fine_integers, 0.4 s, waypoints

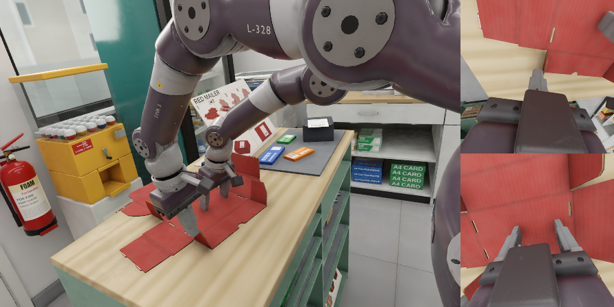R 669 -2 19, 31 -1 -95, -2 -100 0, 69. L 560 164 66, -1 -14 -99, -2 -99 14, 0. Base. Camera 117 446 432, 67 -65 -37, -73 -67 -14
66877,-246,1862,30969,-330,5005,6945,56041,16403,6565,30032,-373,-124,0,0,0,0

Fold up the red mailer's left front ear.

66768,-272,1440,30961,-335,4932,6981,56008,12092,4327,28451,-482,-237,0,-9,5,0
